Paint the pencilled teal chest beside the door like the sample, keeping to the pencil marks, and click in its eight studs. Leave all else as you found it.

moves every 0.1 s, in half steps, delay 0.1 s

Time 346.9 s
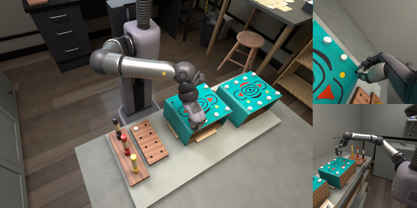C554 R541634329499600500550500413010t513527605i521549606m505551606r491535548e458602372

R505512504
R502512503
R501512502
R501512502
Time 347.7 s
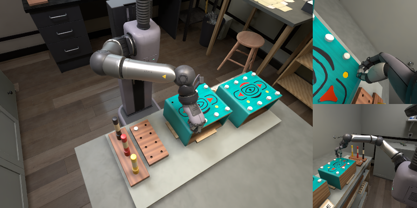C554 R542637329499600500550500413010t513527605i521549606m505551606r491535548e458603372

Rt500504499i499498499m500498499
Rt499500500i500499500m500500501
Rt500498500i500502500m500502500
Rt500497500i500503500m500503500
Rt500497500i500504500m500504500
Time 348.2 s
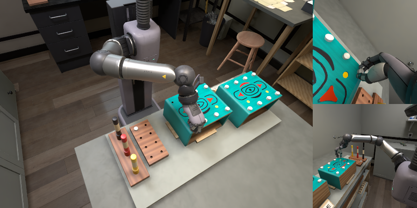C554 R542637329499600500550500413013t512525605i521550606m505552606r491535548e458603372

Rt500497500m500503500
Rt500500499i500504500r500499503
Rt500501500i500502500r500499504
R502490503t500501500i499501500r500499504
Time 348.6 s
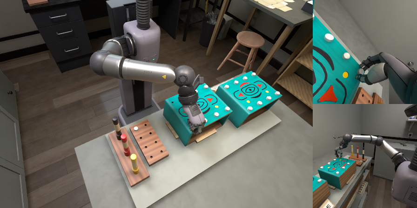C554 R542638329499600500550501413020t512523605i521554606m505555606r491535549e458603372

R502472503m500499499r501499504
R491462505t500498500i499503500m500502500
R474462507m500502500
R442472512r500500501
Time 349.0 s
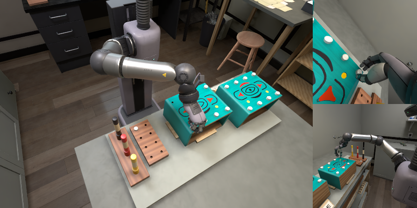C554 R542634329500600500550500413020t512523605i520555606m505555605r492534554e458602372

R407480517e412504505
R380486522e384516510
R363488525e370524518
R357490527e369530526
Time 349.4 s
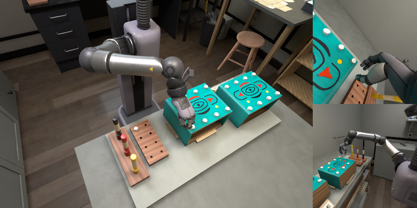C554 R529631331500600500550500413024t512521605i520558606m505557606r492534555e446601374

R356490529e374536535
R360496527e381546540
R367508528
R387534522
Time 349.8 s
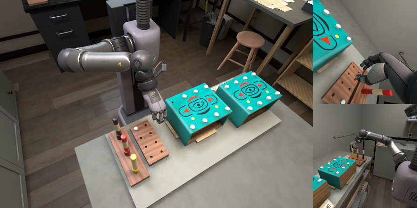C554 R505629335500600500550500413024t512521605i520558606m505557606r492534555e425607379

R414568517
R442596512
R465606507
R482596504
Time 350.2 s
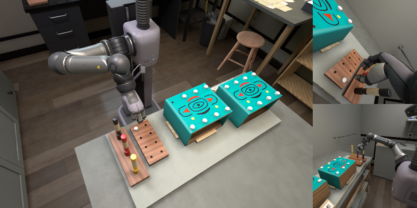C554 R490636338500600500550500413024t512521605i520558606m505557606r492534555e411617385

R492574502
R497550502
hold
R501510502
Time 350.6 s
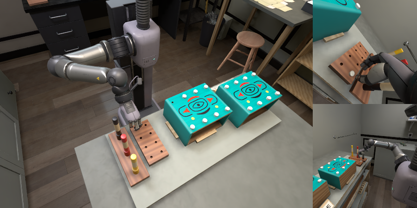C554 R486652339499600500550500413024t512521605i520558606m505557606r492534555e407623388

hold
hold
hold
R501512502
R504524502
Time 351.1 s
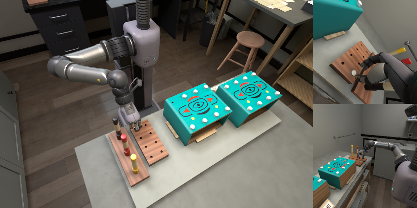C554 R486653339499600500550500413024t512521605i520558606m505557606r492534555e406624388

R504536502
R504540502
R502538503
R502530503t500506500i500494500m500495500
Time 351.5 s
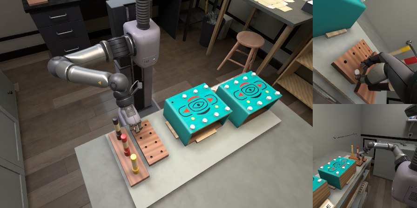C554 R487658339499600500550500413024t512521605i520558606m505557606r492534555e406625388

R501520502i500493500m500494500
R501512502t500506500i500493500m500494500
R501508502t500506499i500492499m500494499
Rt500501499i500492499m500494499
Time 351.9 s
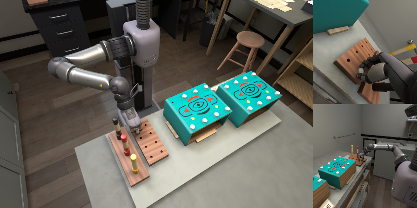C554 R487662339500600500550500413014t512526605i520553606m505552606r492534555e406626388

R501510502t500502499i500494499m500498499
R501508502t501507498i499496498m500498498
R500496504t501512497i499496498m500497498r500500498
R500480504t501511497
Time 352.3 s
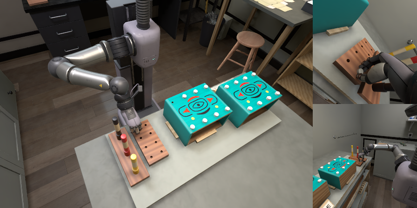C554 R487662338500600499550499413012t512525605i520550606m505550605r492534555e406626388

R502456503t501509498r500500497
R508432505
R511406507r500500498
R517386508
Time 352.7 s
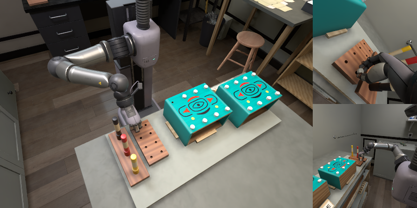C554 R487657339500600500550500413011t512527605i520550606m505550605r492534552e406624388

R527374514r500500498
R540378523e542446477
R561404535
R585434547r500501499
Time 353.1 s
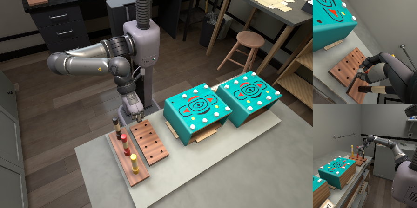C554 R491638341500600500550500413011t512527605i520550606m505550605r492534550e411616385

R605464557
R619484563
R620498565r500501499
R616504563e591452477
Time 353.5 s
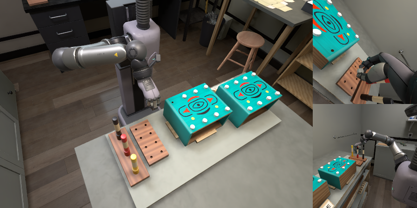C554 R506629349499600500550500413011t512527605i520550606m505550605r492535549e422606381

R593510553
R568514538
R540520523
R519522512
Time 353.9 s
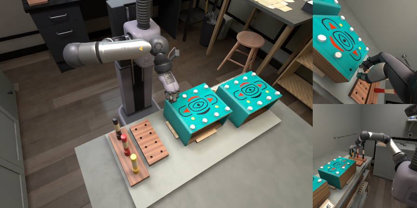C554 R521630357499600500550501413011t512527605i520550606m505550605r492535548e435599377

R509518506
R504510502
hold
hold
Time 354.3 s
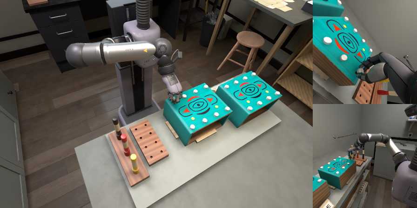C554 R524634359499600500550500413011t512527605i520550606m505550605r492535548e437599377

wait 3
R499504503
R499508503
R499512503
R501512502
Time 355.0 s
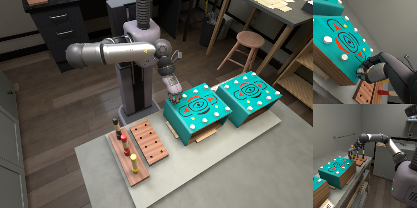C554 R524634359499600500550500413011t512527605i520550606m505550605r492535548e437600377

R501512502
R501512502
hold
Rt502509498
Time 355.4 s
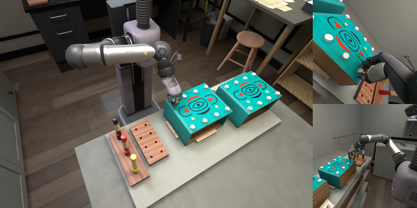C554 R524637359500600500550500413011t512527605i520550606m505550605r492535548e437600377

R501502502
hold
hold
hold
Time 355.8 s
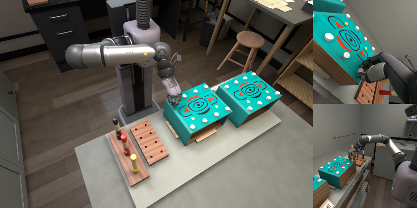C554 R524637359500600500550500413011t513527605i520550606m505550605r492535548e437601376

hold
R503502501
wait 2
Rt501504499i499497500m500498500
Rt500501500i500500501m500500501
Rt500498500i500501500m500502500
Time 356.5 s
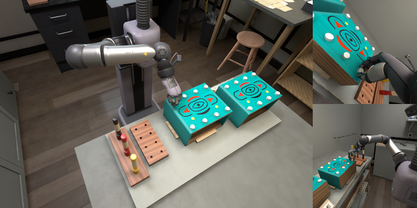C554 R524638359500600500550500413011t513527605i520551606m505550605r492535548e437601376

R501502502t500497500i500503499m500503499
Rt500496500i500504499m500504499
hold
Ri500503500
